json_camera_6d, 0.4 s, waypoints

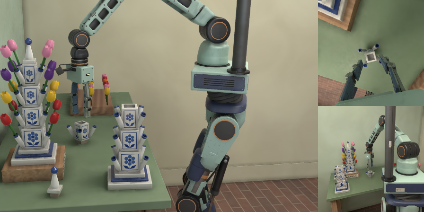R -305 18 1664, -3 96 29, -74 -22 64, 61. Base. Camera 643, 3 -96 -29
{"arm": {"position": [-0.305, 0.018, 1.664], "rotation": [-0.673, 0.200, -0.712, -0.739, -0.217, 0.637], "gripper": 0.061}, "base": [0.000, 0.000, 0.000]}

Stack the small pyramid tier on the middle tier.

{"arm": {"position": [-0.306, 0.069, 1.679], "rotation": [-0.673, 0.198, -0.712, -0.739, -0.220, 0.637], "gripper": 0.061}, "base": [0.000, 0.000, 0.000]}
